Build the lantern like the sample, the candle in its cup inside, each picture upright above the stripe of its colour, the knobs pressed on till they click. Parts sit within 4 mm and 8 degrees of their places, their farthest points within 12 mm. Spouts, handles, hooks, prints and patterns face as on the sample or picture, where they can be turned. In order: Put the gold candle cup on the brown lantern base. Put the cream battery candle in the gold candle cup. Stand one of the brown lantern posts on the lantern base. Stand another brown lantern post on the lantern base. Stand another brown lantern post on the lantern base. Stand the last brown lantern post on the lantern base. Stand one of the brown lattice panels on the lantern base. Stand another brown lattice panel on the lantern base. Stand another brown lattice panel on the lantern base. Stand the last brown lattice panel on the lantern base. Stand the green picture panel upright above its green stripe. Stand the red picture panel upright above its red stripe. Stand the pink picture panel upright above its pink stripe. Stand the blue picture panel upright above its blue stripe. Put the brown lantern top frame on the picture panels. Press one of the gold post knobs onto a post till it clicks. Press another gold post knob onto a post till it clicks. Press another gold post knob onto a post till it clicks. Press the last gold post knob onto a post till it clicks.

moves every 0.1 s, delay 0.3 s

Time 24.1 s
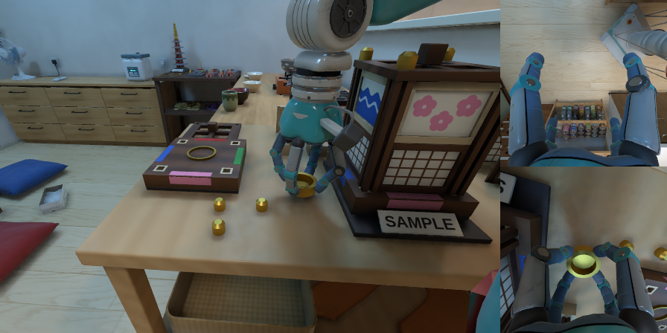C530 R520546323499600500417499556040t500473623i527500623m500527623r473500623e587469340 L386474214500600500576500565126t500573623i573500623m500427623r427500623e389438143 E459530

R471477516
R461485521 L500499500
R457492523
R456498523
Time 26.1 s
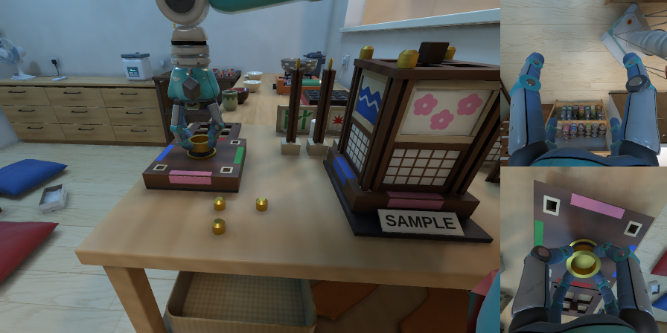C530 R476540346499600499417499556040t500473623i527500623m500527623r473500623e549475345 L386474214500600500576500565126t500573623i573500623m500427623r427500623e389438143 E459530

R500504499t500512495i481500492m500482493r519500492
R500502499t500504499i493500498m500493498r507500498
Rt500499500i501500500m500501500r499500500
Rt500498500i502500500m500502500r498500500
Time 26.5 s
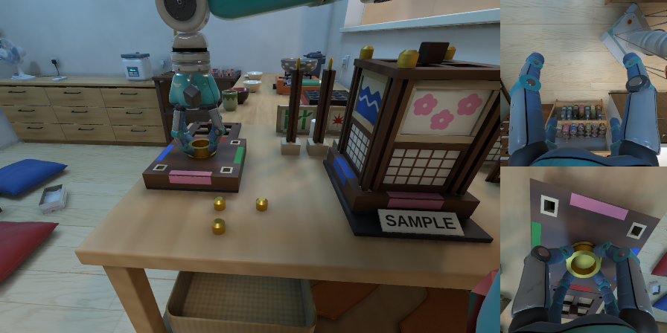C530 R476543346499600499417499556040t500473623i527500623m500527623r473500623e549476345 L386474214500600500576500565126t500573623i573500623m500427623r427500623e389438143 E459530

Rt500497500i503500500m500503500r497500500
Rt500496500i504500500m500504500r496500500
Rt500495500i505500500m500505500r495500500
Rt500497500
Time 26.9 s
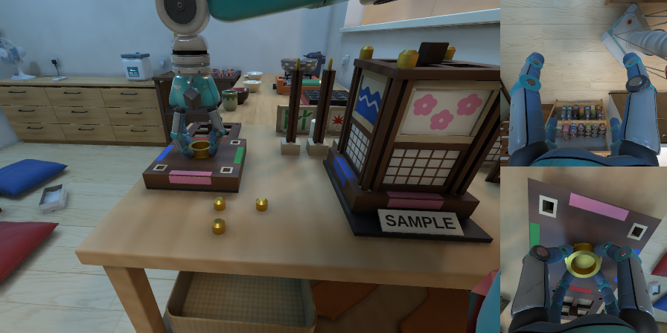C530 R476543346499600499417499556045t500471623i529500623m500529623r471500623e549476345 L386474214500600500576500565126t500573623i573500623m500427623r427500623e389438143 E459530

hold
R501493499r499500500
R501485500499499500500
R502473505500494500500
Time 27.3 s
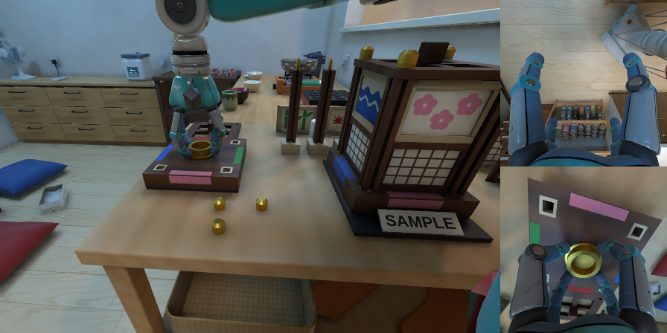C530 R476543346499600499417499556054t500466623i534500623m500534623r466500623e549476345 L386474214500600500576500565126t500573623i573500623m500427623r427500623e389438143 E459530

R505466511500489500500
R510466520500485500500
R514470528500483500500t500504500i495500500m500496500r505500500e509484501
R516475535500483500500m500495500e511484500
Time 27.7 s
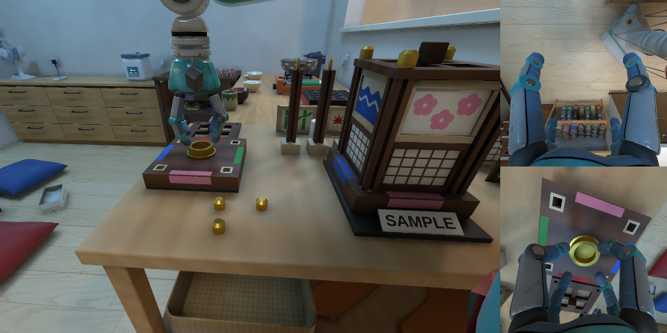C530 R477535348499600499414500551055t500466623i534500623m500534623r466500623e549473345 L386474214500600500576500565126t500573623i573500623m500427623r427500623e389438143 E459530

R518479539500482500500t500505500i494500500m500495500r505500500e509489500
R521482541501482500500t500502500i496500499m500496499r504500499
R525483542501482500500t500508498i488500496m500489497r512500496
R528483537500481500500t500502500i495500499m500496499r505500499
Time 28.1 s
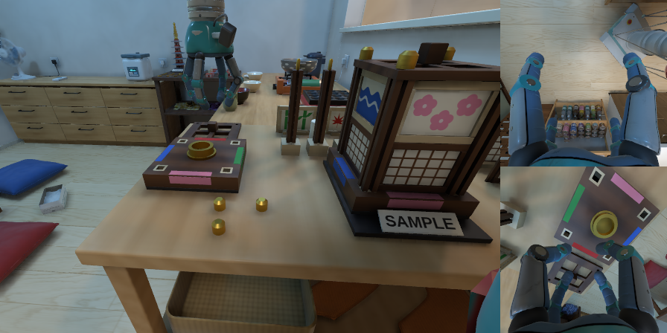C530 R482524361499600499404499527048t500470623i531500623m500531623r469500623e554467345 L386474214500600500576500565126t500573623i573500623m500427623r427500623e389438143 E459530

R532483531500481499500t500507498i489500497m500489497r511500497
R536483523501481500500t500497501i505500502m500504502r495500502
R539483516501482500500
R544483508500482500500i508500502
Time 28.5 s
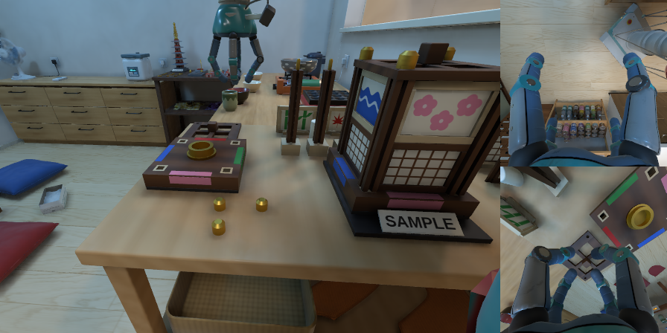C530 R493517378499600499400499500036t500475622i523500621m500524622r477500621e558464345 L386474214500600500576500565126t500573623i573500623m500427623r427500623e389438143 E459530

R546483501500481500500
R548485495500481500500
R548487491500482500500m500501500
R544491490500482500500
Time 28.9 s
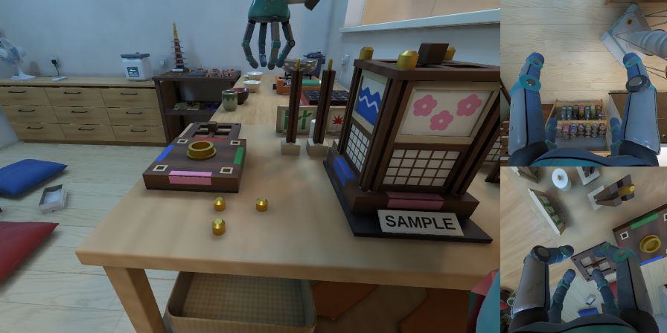C530 R511510385499600499404498472041t500472623i527500623m500527623r473500623e570461344 L386474214500600500576500565126t500573623i573500623m500427623r427500623e389438143 E459530

R538497491500482500500
R532510493500482500500
R527524494500483500500e520497489
R516538497500488499500
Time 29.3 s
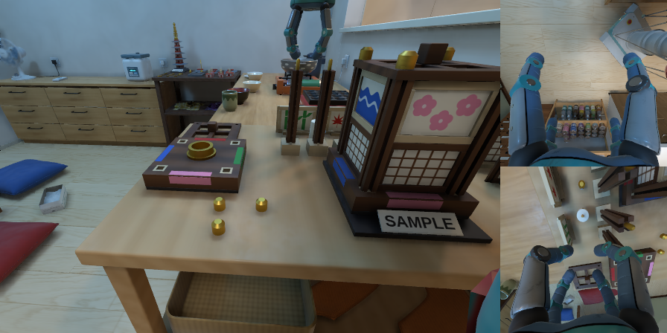C530 R531506381499600500415498447043t500472623i528500623m500528623r472500623e588457338 L386474214500600500576500565126t500573623i573500623m500427623r427500623e389438143 E459530

R506547499500494500500
R501549499
R500541500
R500529499
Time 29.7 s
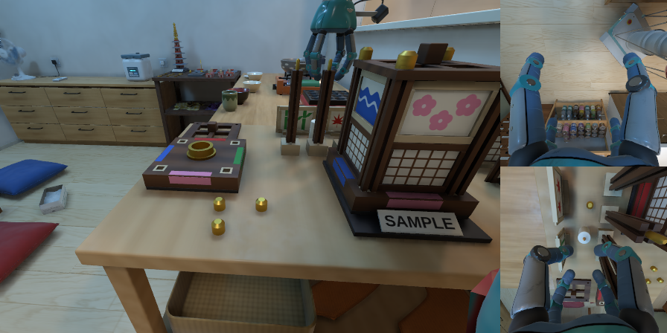C530 R540519380499600500428499430043t500472623i528500623m500528623r472500623e597456334 L386474214500600500576500565126t500573623i573500623m500427623r427500623e389438144 E459530

R500516499
R501506500
R501501500
R500499499
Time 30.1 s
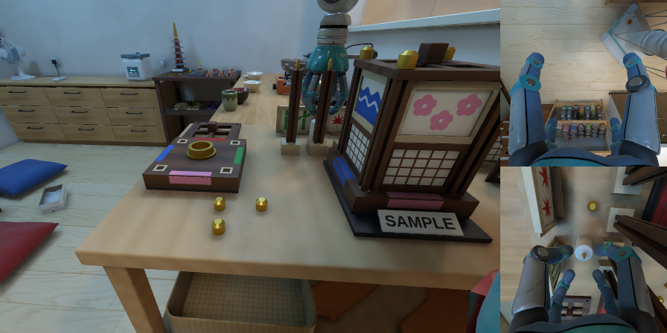C530 R540535380499600499429498430043t500472623i528500623m500528623r472500623e596462335 L386474214500600500576500565126t500573623i573500623m500427623r427500623e389438143 E459530

hold
R500499499
R500503499
R500508499
R500513500
